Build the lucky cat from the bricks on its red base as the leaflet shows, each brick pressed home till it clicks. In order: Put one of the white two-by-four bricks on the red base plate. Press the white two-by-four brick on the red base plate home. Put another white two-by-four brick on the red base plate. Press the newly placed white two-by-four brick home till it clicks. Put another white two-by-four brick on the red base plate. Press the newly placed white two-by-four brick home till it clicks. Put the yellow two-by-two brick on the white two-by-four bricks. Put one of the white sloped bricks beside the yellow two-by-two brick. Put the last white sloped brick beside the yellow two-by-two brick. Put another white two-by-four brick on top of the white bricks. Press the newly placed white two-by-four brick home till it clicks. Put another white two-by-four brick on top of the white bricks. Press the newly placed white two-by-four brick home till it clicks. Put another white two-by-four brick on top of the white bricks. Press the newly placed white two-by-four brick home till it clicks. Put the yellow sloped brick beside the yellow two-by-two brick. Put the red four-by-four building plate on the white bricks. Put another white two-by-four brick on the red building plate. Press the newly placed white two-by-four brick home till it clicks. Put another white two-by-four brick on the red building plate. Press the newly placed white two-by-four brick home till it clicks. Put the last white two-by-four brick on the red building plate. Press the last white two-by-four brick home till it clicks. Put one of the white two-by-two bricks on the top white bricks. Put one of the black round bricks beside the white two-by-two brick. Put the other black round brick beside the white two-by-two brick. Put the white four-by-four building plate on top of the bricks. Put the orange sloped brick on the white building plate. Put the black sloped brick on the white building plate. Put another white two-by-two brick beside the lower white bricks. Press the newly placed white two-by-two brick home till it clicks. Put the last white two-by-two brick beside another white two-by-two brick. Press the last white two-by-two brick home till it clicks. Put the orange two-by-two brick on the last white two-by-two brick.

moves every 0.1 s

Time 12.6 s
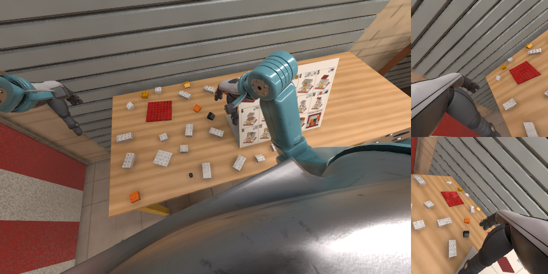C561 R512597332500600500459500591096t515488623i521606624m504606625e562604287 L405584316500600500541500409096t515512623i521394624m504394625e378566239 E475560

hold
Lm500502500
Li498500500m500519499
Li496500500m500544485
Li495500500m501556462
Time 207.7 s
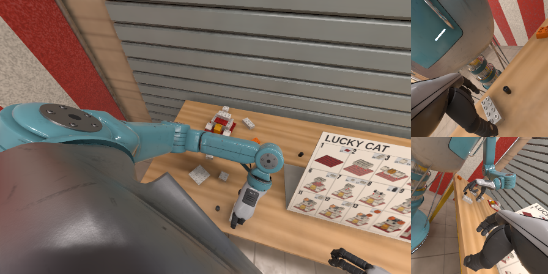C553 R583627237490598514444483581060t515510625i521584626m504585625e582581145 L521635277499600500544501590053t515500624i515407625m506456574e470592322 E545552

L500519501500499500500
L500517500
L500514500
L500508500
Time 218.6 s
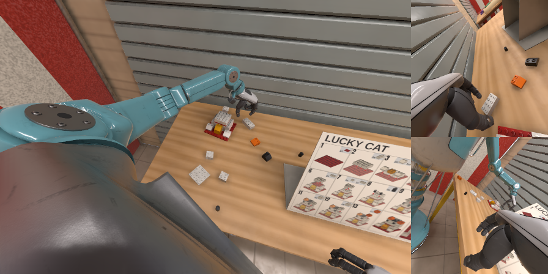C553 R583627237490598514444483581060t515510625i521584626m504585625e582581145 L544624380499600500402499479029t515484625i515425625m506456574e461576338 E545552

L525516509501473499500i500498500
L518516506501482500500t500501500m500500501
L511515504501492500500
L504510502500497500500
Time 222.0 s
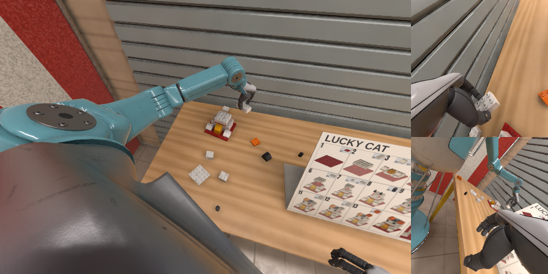C553 R583627237490598514444483581060t515510625i521584626m504585625e582581145 L537613384500600501427501432015t515475624i515433625m507456566e456575339 E545552

L444492503499470500500
L450505503499473500500
L467513502499483501500m500499498e476501496
L484516501500493501500
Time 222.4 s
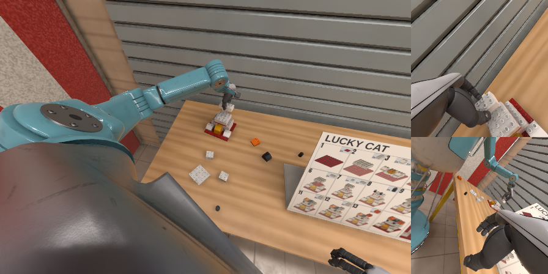C553 R583627237490598514444483581060t515510625i521584626m504585625e582581145 L520615385500600500451500413015t515475624i515433625m507456563e440576337 E545552

L495511501
L498505500
hold
hold
hold
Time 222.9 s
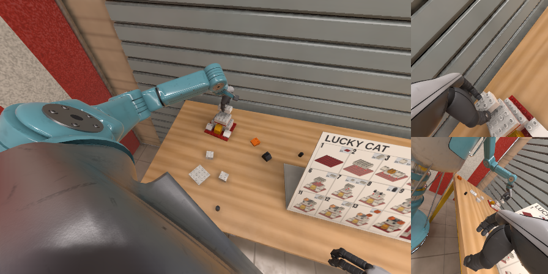C553 R583627237490598514444483581060t515510625i521584626m504585625e582581145 L519617385500600500452500412015t515475624i515433625m507455562e439576337 E545552

L501506500
L501511499
L501514498
L501513499
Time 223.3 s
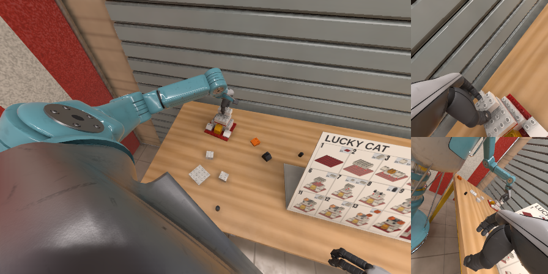C553 R583627237490598514444483581060t515510625i521584626m504585625e582581145 L519621385500600500452500412015t515475624i515433625m507455562e439577336 E545552

L500510500
L500506500
L500503499
L501501499
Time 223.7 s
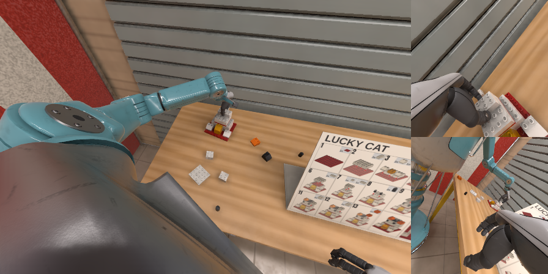C553 R583627237490598514444483581060t515510625i521584626m504585625e582581145 L519624385500600500452500412015t515474624i515433625m507455562e439579336 E545552

L501501500
L501501502
L500501502
L498501501
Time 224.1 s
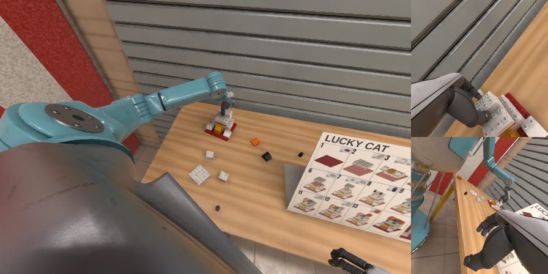C553 R583627237490598514444483581060t515510625i521584626m504585625e582581145 L519624385500600500452500412015t515475624i515433625m507455562e440579336 E545552

L497501499
L498501498
L500501498
L502501499
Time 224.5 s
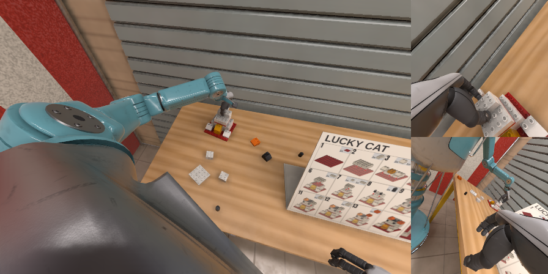C553 R583627237490598514444483581060t515510625i521584626m504585625e582581145 L519624385500600500452500412015t515474624i515433625m507455562e439579335 E545552

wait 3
L501500500t501495499i501505499
L501499500t500499500i500501500
Lt500501500i500499500
Lt500502500i500498500
Lt500502500i500498500
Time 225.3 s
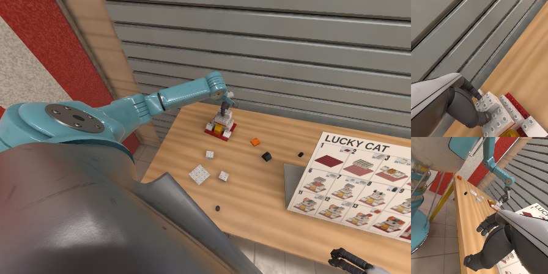C553 R583627237490598514444483581060t515510625i521584626m504585625e582581145 L519624385500600500452500412019t515477624i515431625m507455562e440579335 E545552

L500497500t500503500i500497500
L500489500t500508500i500492500m500501504
L501481503t500513500i500487500m500501506
L506482513t500517500i500483500m500500507
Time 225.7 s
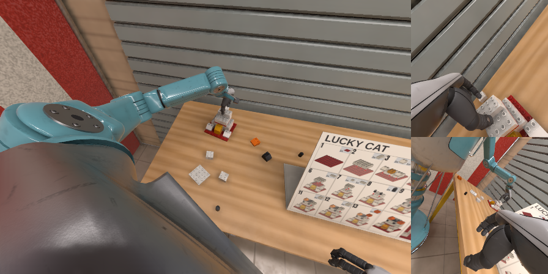C553 R583627237490598514444483581060t515510625i521584626m504585625e582581145 L520618386500600501452500412032t515486624i515421626m507456567e440577336 E545552

L511490521m500500506
L512500521m499500506
L508507516
L504509508
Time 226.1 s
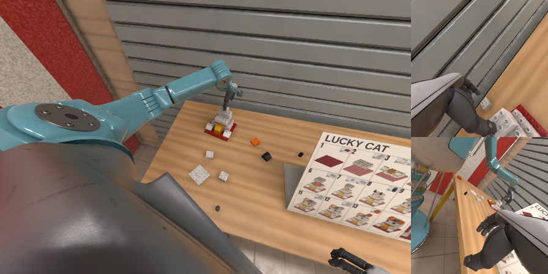C553 R583627237490598514444483581060t515510625i521584626m504585625e582581145 L524619393500600500452500412047t515496624i515411625m506456573e447576338 E545552

L501508503m500500501
L500508500
L499510500
L499513500t501498500
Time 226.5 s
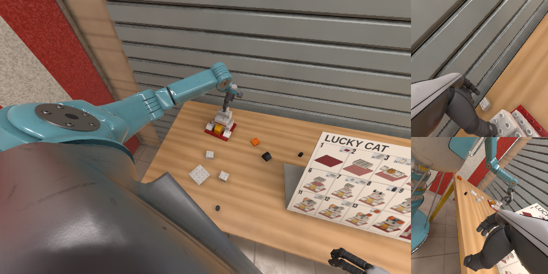C553 R583627237490598514444483581060t515510625i521584626m504585625e582581146 L524621394500600500452500412051t514499624i515411625m506456574e448577338 E545552

L499514500
L498516500t501494501
L497519499t502493501
L496522499501499500500t502492501
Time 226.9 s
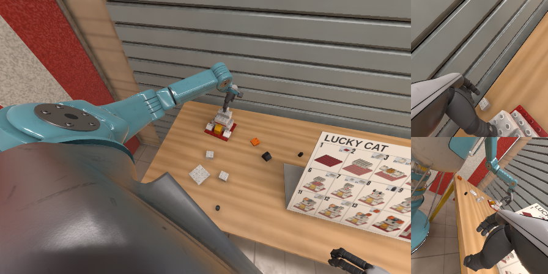C553 R583628238490598515444482581060t515510625i521584626m504585625e582581146 L525621395500600499452499412051t513500624i515411625m506456574e449577338 E545552

L495525499t503491501
L496525501t504490501
L497525503
Lt504489501
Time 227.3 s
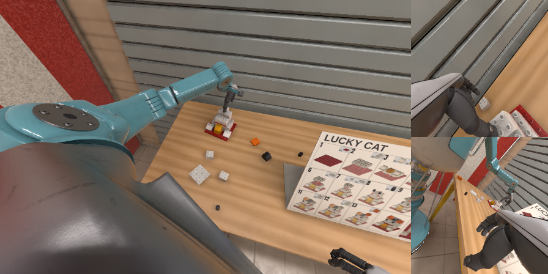C553 R583628238490598515444482581060t515510625i521584626m504585625e582581147 L525621396499600497453497412053t514501624i515411625m506456574e451577339 E545552

L497523501t504487501
L497517498t504485501
L497510497t504484501
L498503498t505485501
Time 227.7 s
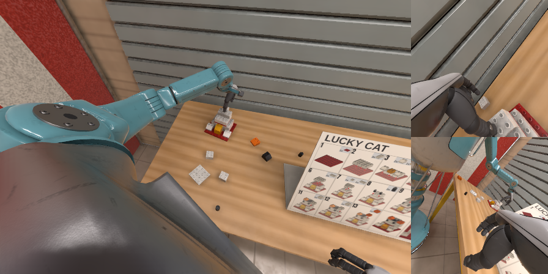C553 R583627237490598514444483581060t515510625i521584626m504585625e582581146 L524621394498600497452496412049t514498624i515411625m506456574e450577338 E545552

L499496499t505485501
L500491501
L500488501t501497500e494494503
L500491500t497508500
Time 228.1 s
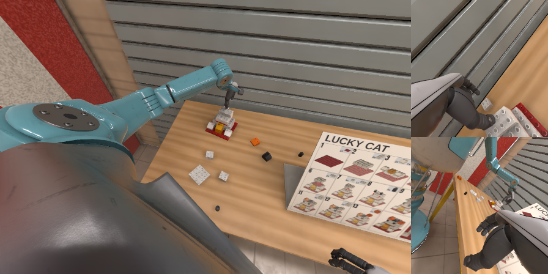C553 R583627237490598514444483581060t515510625i521584626m504585625e582581145 L524617394499600500453500412036t519485625i515411625m506456574e448576338 E545552

Lt497510500
Lt497509500
hold
hold
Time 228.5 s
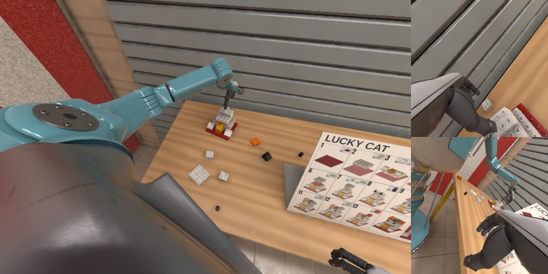C553 R583627237490598514444483581060t515510625i521584626m504585625e582581145 L524617394500600500453500412046t515495625i515411625m506456574e448575339 E545552

L503500504
L507500507
L507503506
L504508503
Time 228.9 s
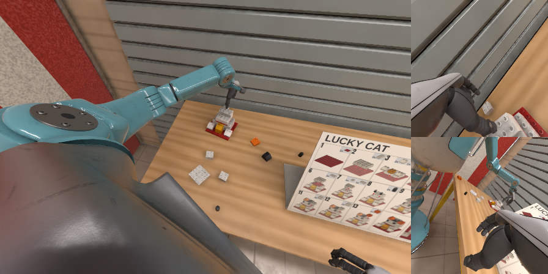C553 R583627237490598514444483581060t515510625i521584626m504585625e582581145 L526617396500600500453500412047t515495625i515411625m506456574e451575339 E545552

L501509502
L500509501
L500509500
L500508499
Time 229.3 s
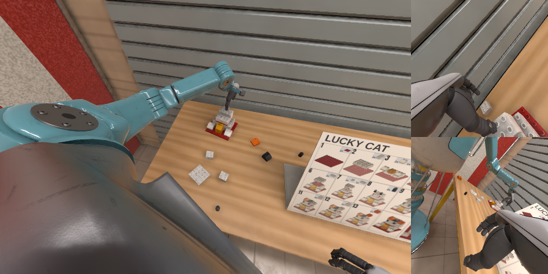C553 R583627237490598514444483581060t515510625i521584626m504585625e582581145 L526620397500600500453500412047t515496625i515411625m506456574e452576338 E545552

L499509499
L499511500t501500499
L499514500
L498516500
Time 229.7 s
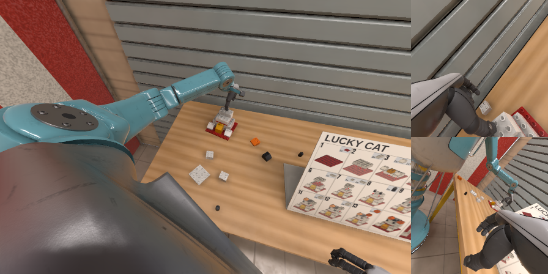C553 R583627237490598514444483581060t515510625i521584626m504585625e582581146 L527622397500600500452500412047t515496624i515411625m506456574e452576338 E545552

L498517499
L497518498t501500501
L497521498
L496523498
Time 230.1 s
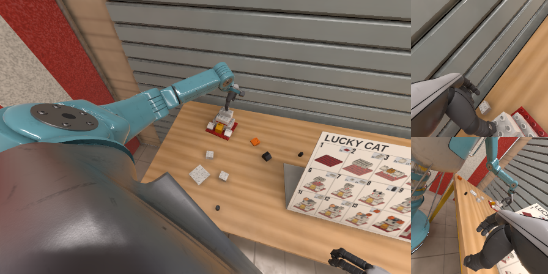C553 R583627238490598515444482581060t515510625i521584626m504585625e582581146 L527622397500600499452499412047t514496623i515411625m506456574e453576339 E545552

L497523500
L498523502
hold
L497522499t502498502
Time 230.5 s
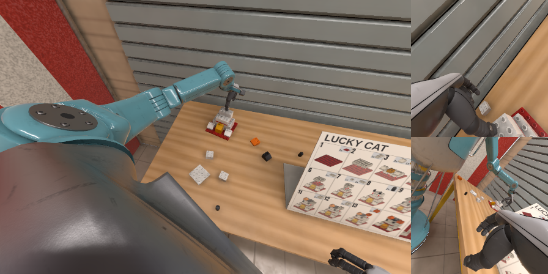C553 R583627238490598515444482581060t515510625i521584626m504585625e582581146 L527622398500600498452498412050t514498624i515411625m506456574e454576339 E545552

L496515497t502496502
L497508496
L498501497t502497501
L499494498
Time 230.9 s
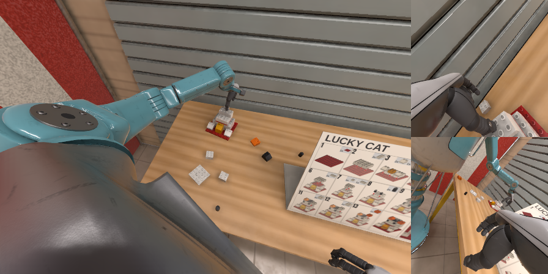C553 R583627237490598514444483581060t515510625i521584626m504585625e582581145 L526621396499600498452498412045t515494625i515411625m506456574e453576338 E545552

L500489499t502500500
L500486500t501501500
L500491500t499502499
L500497500
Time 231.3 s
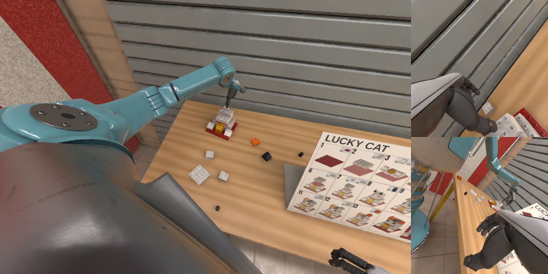C553 R583627237490598514444483581060t515510625i521584626m504585625e582581145 L526617396500600500453500412046t516495625i515411625m506456574e451575339 E545552

hold
hold
L498495494500502500500t500498500i501502500
L495490487500504500500t500492500i501508500
L489489475500511500500i500507500
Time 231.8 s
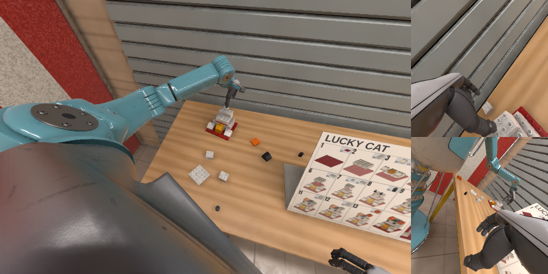C553 R583627237490598514444483581060t515510625i521584626m504585625e582581145 L525614394500600500450500413044t515494624i515413625m506456574e449575339 E545552

L484492463500520500500t500496500i500504500
L479495454500527500500i500501500
L478498449499532500500t500497500i500505500e450483495
L478500447499534500500
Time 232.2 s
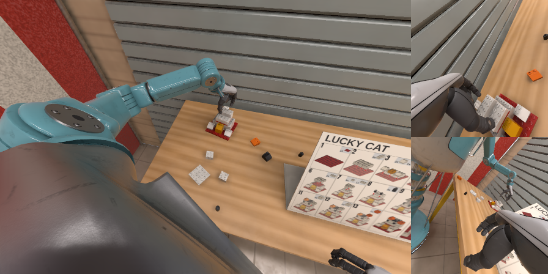C553 R583627237490598514444483581060t515510625i521584626m504585625e582581145 L517612376500600501423501437037t515489624i515418625m506456574e430571337 E545552

L477503447499535500500t500496500
L477507447499535500500t500501500i500501500
L477511448498534500500t500496500i500505500m500500499
L478517450498532501500t500499500i500501500m500500501
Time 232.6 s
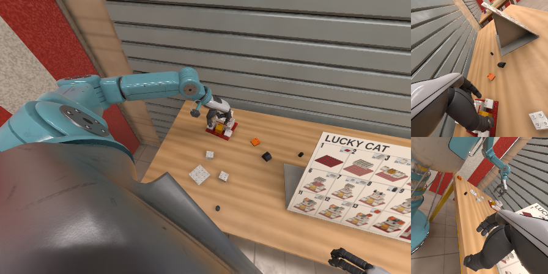C553 R583627237490598514444483581060t515510625i521584626m504585625e582581145 L508615353500600501402500482032t515487624i515423626m506456574e414561334 E545552

L480523453499528500500t500497500i500503500m500500501
L485529463499520500500i500498500m500500501
L489532475499512500500
L494528487
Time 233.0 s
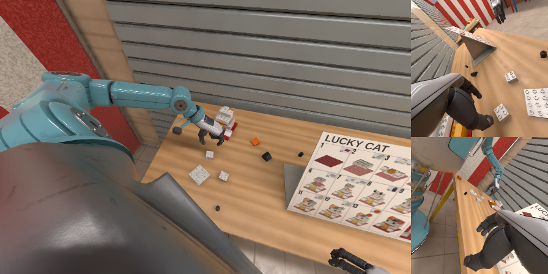C553 R583627237490598514444483581060t515510625i521584626m504585625e582581145 L501626337500600500401500512029t515484624i515424626m506456574e409559332 E545552

L497520495
L500510498
hold
hold
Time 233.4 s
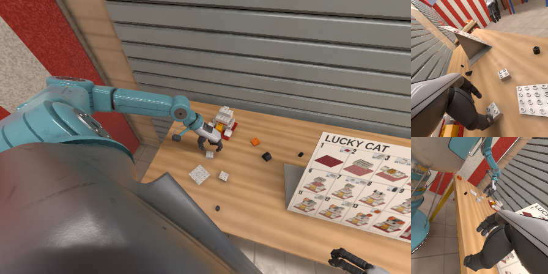C553 R583627237490598514444483581060t515510625i521584626m504585625e582581145 L500631336500600500401500513029t515484624i515423626m506456574e409561331 E545552

hold
L499507501
L498514501
L498518500
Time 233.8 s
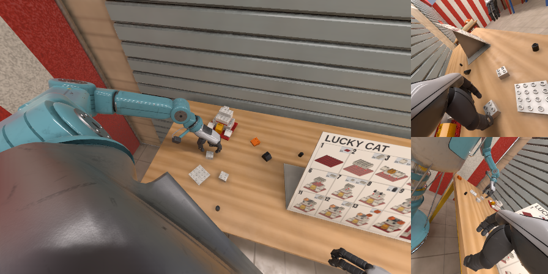C553 R583627237490598514444483581060t515510625i521584626m504585625e582581145 L500635336500600500401500513029t515484624i515423626m506456574e409563331 E545552

L499519500
L500517500
L500514500
hold
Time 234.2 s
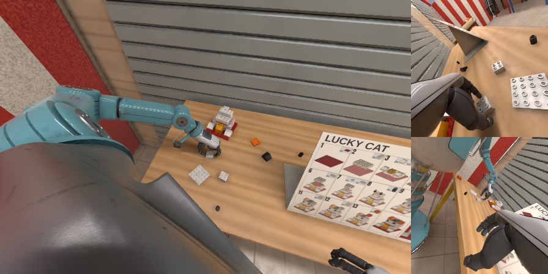C553 R583627237490598514444483581060t515510625i521584626m504585625e582581145 L500642336500600500401500513029t515484624i515423626m506456574e411567330 E545552

L500502500
L500500500
hold
Lt500497500i500503500
Lt500491500i500509500
Lt500488500i500512500
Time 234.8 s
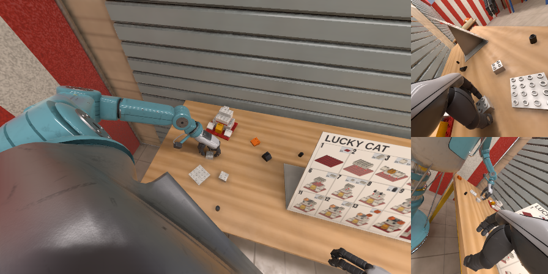C553 R583627237490598514444483581060t515510625i521584626m504585625e582581145 L500642336500600500401500513022t515479625i515428626m506456574e411567329 E545552

Lt500488500i500513500
Lt500489500
Lt500499499i500504499
Lt500495498i501507498m500500498
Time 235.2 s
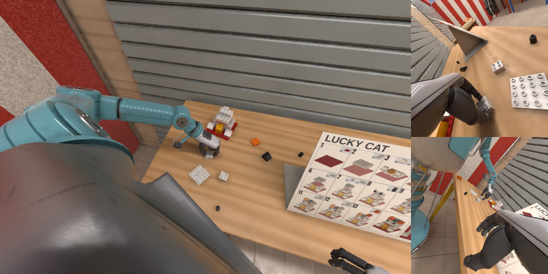C553 R583627237490598514444483581060t515510625i521584626m504585625e582581145 L500642336500600500401500513016t515475625i515432626m506456574e411567330 E545552

Lt501492497i502510497m500500497
L500499500
L500492500t501488497i501511497m500500497
L501483501m500500497
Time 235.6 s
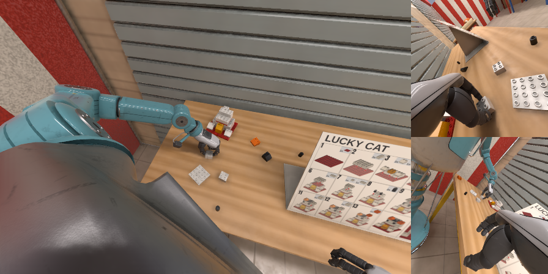C553 R583627237490598514444483581060t515510625i521584626m504585625e582581145 L500639336500600500401500513015t515475624i515434626m506456571e410566330 E545552

L502476506500501500500t501489498m500500497
L504472513500502501500
L510471526500506501500m500500497
L515473538500510500500
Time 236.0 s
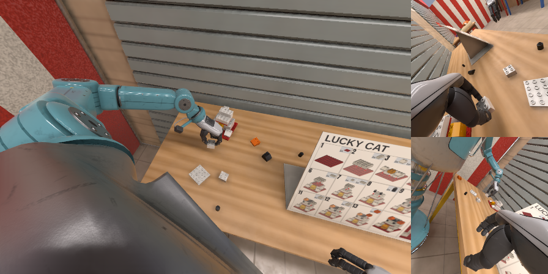C553 R583627237490598514444483581060t515510625i521584626m504585625e582581145 L503628344499600500402499519015t515475625i515434626m506456568e412563332 E545552

L519474545500512500500
L519475548500513500500m500500497
L519478548500514500500
L519481548500514500500
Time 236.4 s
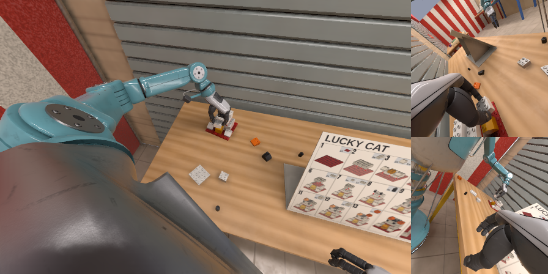C553 R583627237490598514444483581060t515510625i521584626m504585625e582581145 L511618364500600500408500538015t515475625i515434626m506456564e427569338 E545552

L518486544500512500500m500499498
L515492537501510500500
L509501524501506500500
L504507513501502501500
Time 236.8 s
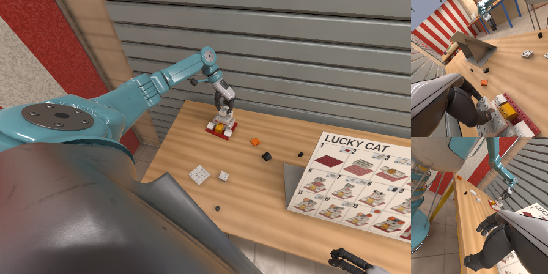C553 R583627237490598514444483581060t515510625i521584626m504585625e582581145 L516615378501600499413501550016t515475625i515434626m506455563e447568342 E545552

L501507505
hold
hold
hold
hold
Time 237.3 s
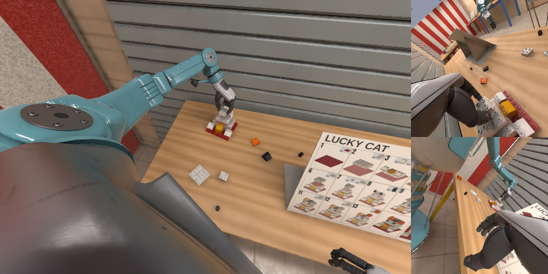C553 R583627237490598514444483581060t515510625i521584626m504585625e582581145 L517617378500600500413500549016t515475625i515434626m506455563e449568342 E545552

hold
L500504500
L500508501500501500500
L500510501
L500509500
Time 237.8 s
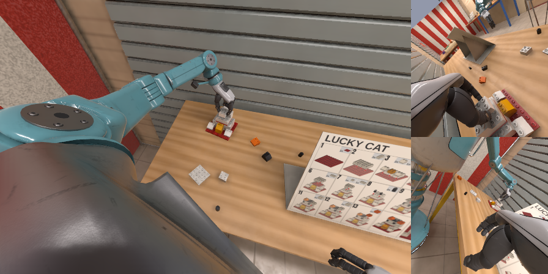C553 R583627237490598514444483581060t515510625i521584626m504585625e582581145 L516619379500600500413500550016t515475625i515434626m506455563e450569342 E545552

L501509500
L501508501
L501507502
L501506501
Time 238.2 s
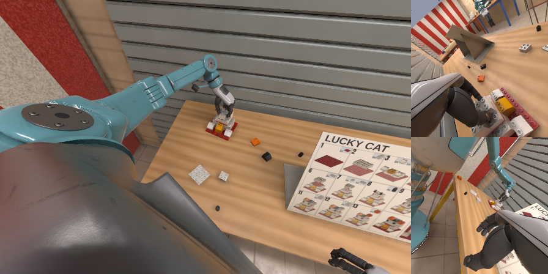C553 R583627237490598514444483581060t515510625i521584626m504585625e582581145 L517623379500600500413500550016t515475625i515434626m506455563e452570341 E545552

Lt500489498
L501501500
L500501501
L499501501
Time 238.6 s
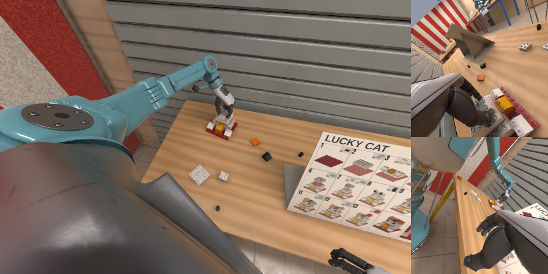C553 R583627237490598514444483581060t515510625i521584626m504585625e582581145 L517624379500600500414500550016t515475625i515434626m506455563e452570341 E545552

hold
L500501500
L501501500
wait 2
Lt500482495i503516495m500500501
L500502500t501474492i504524492
L500505500t501473491i504525491
L499507499
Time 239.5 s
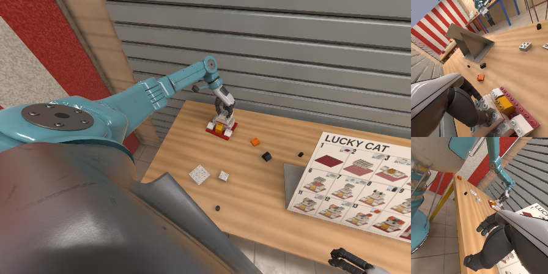C553 R583627237490598514444483581060t515510625i521584626m504585625e582581146 L517624379500600500413500550015t515474624i515434625m506455564e452570342 E545552

L499510499m500500499
L499512498
L499510498
hold
L499506499
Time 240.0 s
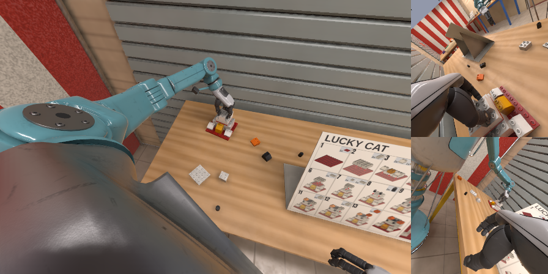C553 R583627237490598514444483581060t515510625i521584626m504585625e582581146 L517625379501600501413500550014t514474624i515434625m506455563e452571341 E545552

L500503500
L500503500
hold
hold
L501502500t501487497i502513497
